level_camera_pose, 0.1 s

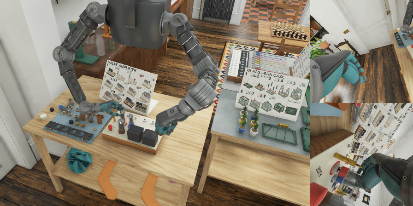R -181 971 1080, 91 24 -34, 34 1 94, 22, tips 16 25 124, 25 62 125, 5 63 125, -10 43 55. L 55 647 611, -5 100 0, 98 5 18, 4, tips 15 -33 124, 16 -61 125, 7 -43 74, -10 -40 66. Base. Camera 1936, 2 63 77, 100 -3 0
R455743520591524466534501594022t500500500i500500500m500500500r500500500 L514662403495600500598505518004t500500500i500500500m500500500r500500500 B500500500

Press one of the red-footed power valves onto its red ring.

R455743520591524466534501594007t502540483i496482493m500481491 L514662403495600500598505518005i499501500
